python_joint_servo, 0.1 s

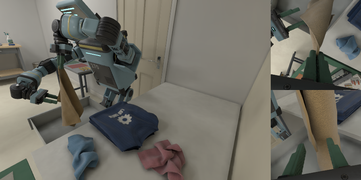R joints 93 13 -84 53 -37 90 -102, 476 12 924, -66 67 -33, 71 70 0, 42. L joints 145 23 -94 109 -76 94 -81, 437 73 1147, 28 12 -95, -26 96 4, 3. Torso joints 438. Base. Camera 770 820 1353, -75 -51 -43, -58 81 4
right.servo_j([1.616, 0.232, -1.463, 0.922, -0.641, 1.578, -1.777])
right.gripper.move(0.042)
left.servo_j([2.531, 0.397, -1.647, 1.907, -1.335, 1.634, -1.408])
left.gripper.move(0.003)
torso.move(0.438)
base.move(0.000, 0.000, 0.000)

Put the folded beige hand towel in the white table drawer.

right.servo_j([1.608, 0.247, -1.463, 0.962, -0.644, 1.553, -1.767])
left.servo_j([2.531, 0.397, -1.647, 1.906, -1.334, 1.634, -1.409])
left.gripper.move(0.000)
